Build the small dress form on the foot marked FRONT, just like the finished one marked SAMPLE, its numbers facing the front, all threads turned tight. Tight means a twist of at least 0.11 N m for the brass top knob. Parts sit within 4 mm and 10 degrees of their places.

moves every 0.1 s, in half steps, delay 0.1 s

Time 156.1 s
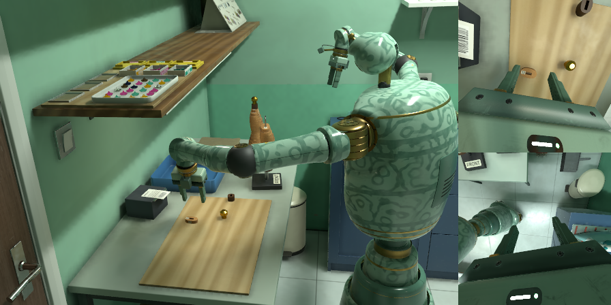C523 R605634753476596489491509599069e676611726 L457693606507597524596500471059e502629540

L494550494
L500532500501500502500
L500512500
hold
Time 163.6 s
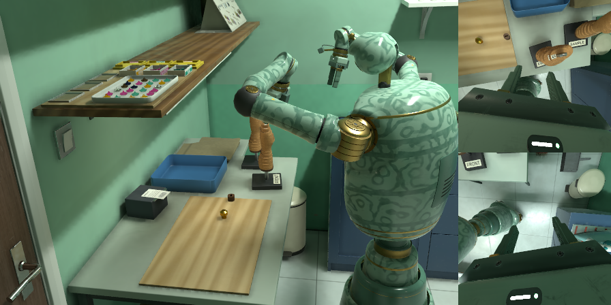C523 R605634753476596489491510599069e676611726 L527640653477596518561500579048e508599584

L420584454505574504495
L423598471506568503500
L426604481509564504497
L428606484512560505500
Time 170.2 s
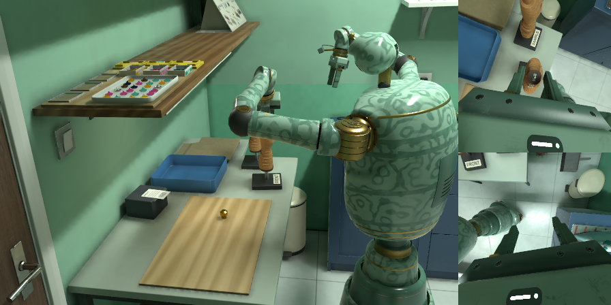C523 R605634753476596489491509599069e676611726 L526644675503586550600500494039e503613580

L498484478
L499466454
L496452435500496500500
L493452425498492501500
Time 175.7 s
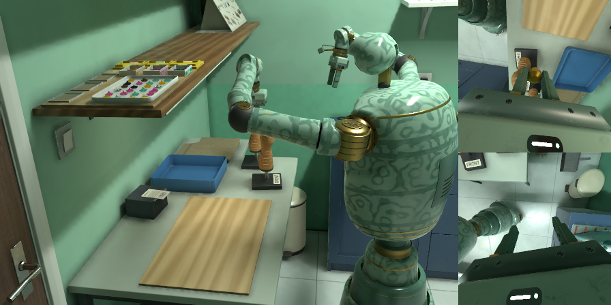C523 R605634753476596489491509599069e676611726 L514638653502600507402500522027e503610578

L557432585494462501500
L549452571494468501500
L537474555494478501500
L519504533496488500500
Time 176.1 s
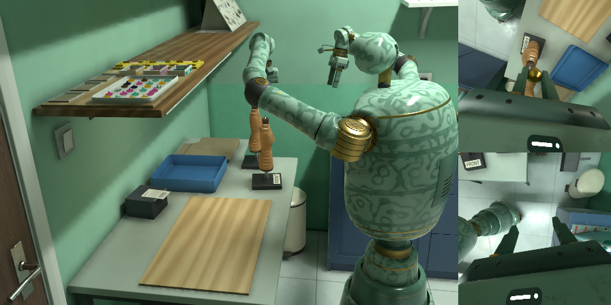C523 R605634753476596489491509599069e676611726 L525625669500600501400500497027e517597599

L506524515498494501500
L499526505
L498518504
hold
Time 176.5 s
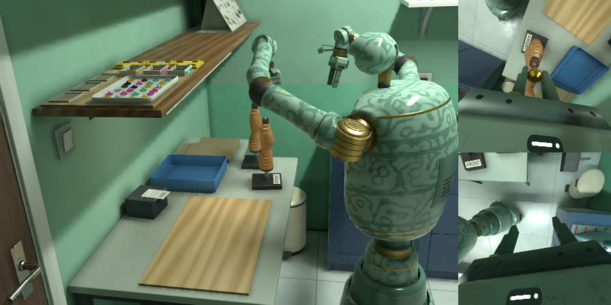C523 R605634753476596489491509599069e676611726 L526629673500600500400500493027e520598605

L501502502
hold
hold
hold
L500514500
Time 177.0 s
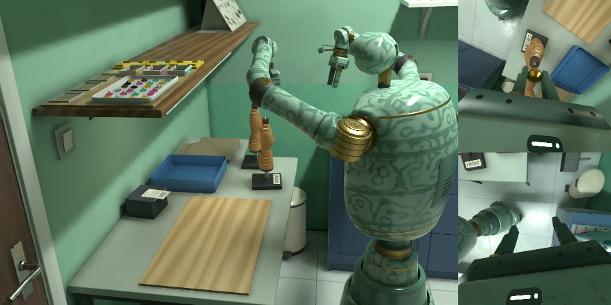C523 R605634753476596489491509599069e676611726 L526630673500600500400500493027e520599605

L500530500
L499532498
L499524498
L502516499
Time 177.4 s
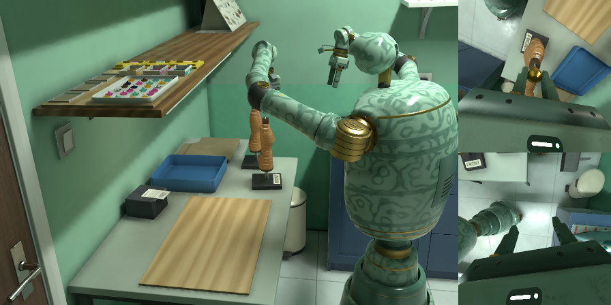C523 R605634753476596489491509599069e676611726 L526635673500600500400500493027e519602605

L502512499
L502512499
L500514500502508499500
L500506500502548499500
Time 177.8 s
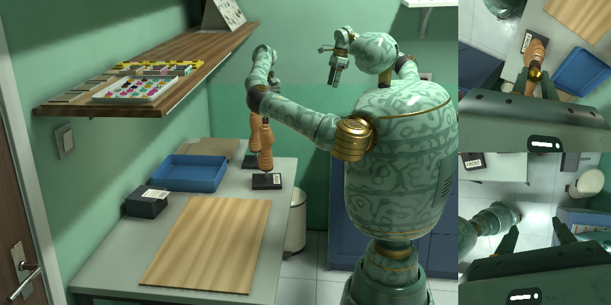C523 R605634753476596489491509599069e676611726 L526638673500600500400500493028e518605605

L500504500500594500500
L500504500498618501500
L500504500498624501500
L500504500498626501500
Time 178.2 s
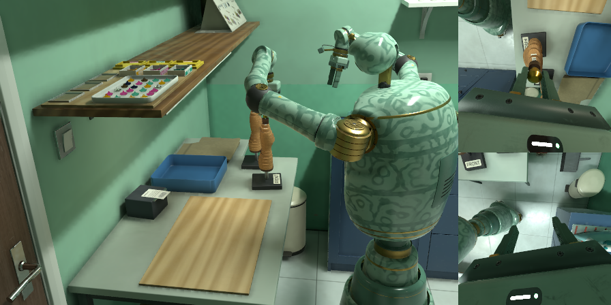C523 R605634753476596489491509599069e676611726 L526639673500600501411500546027e518603603

L500504500498624501500
L500504500497624499500
L500504500497626499500
L500504500500624500500
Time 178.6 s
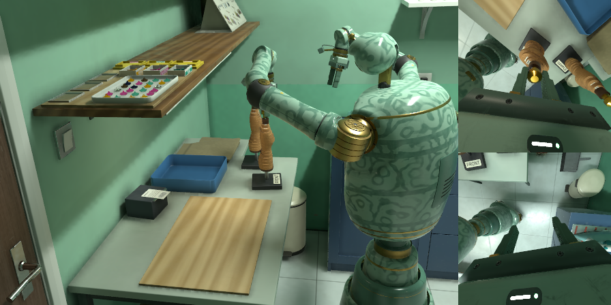C523 R605634753476596489491509599069e676611726 L526639673500600500480500598027e518599603

L500504500500624500500
L500504500498624501500e503494501
L500504500498626501500
L500504500500626500500
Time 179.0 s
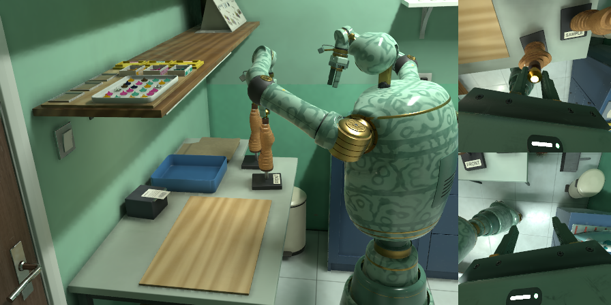C523 R605634753476596489491509599069e676611726 L526639673500600500563500578027e519596602

L500504500500624500500
L500504500498624501500
L500504500498624501500
L500504500498624501500
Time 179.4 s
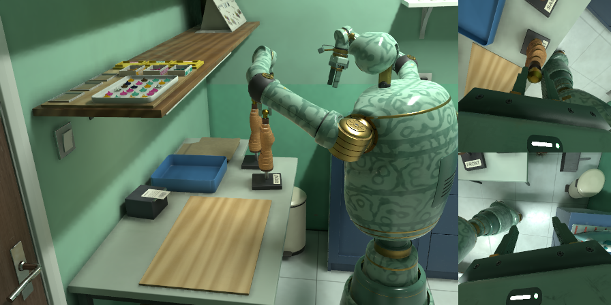C523 R605634753476596489491509599069e676611726 L526639673500600501600500500027e520594601

L500504500498624501500
L500504500498626501500
L500504500498626501500
L500504500497624499500
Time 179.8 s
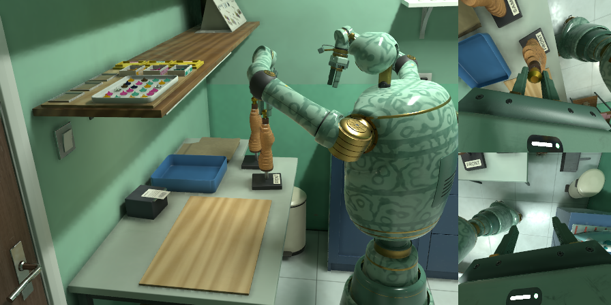C523 R605634753476596489491509599069e676611726 L526639673500600500563501422027e521592601

L500504500497624499500
L500504500500624500500
L500504500500618500510e497506502
L500504500498576501509
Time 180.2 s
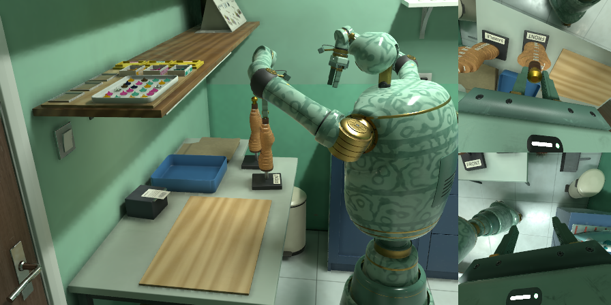C523 R605634753476596489491509599069e676611726 L526639673500600501480501402027e521590601

L500504500500530500500
hold
L502498499500492500500
L500498500500452500500
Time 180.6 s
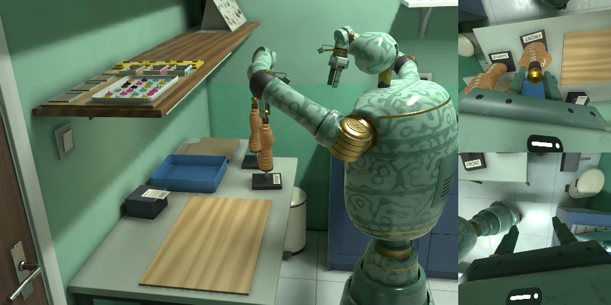C523 R605634753476596489491509599069e676611726 L526640673500600500448500414036e521591601

L500498500500408500500
L501498497500382500500
L501500497500378500500
L502500499500378500500
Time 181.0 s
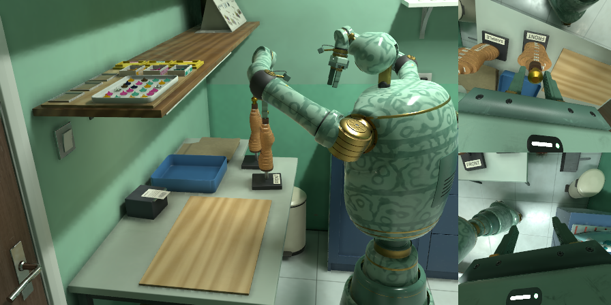C523 R605634753476596489491509599069e676611726 L526639673500600500501500400036e521592601

L500500500501380502500
L500500500501380502500
L501498497501378502500
L501498497502378499500
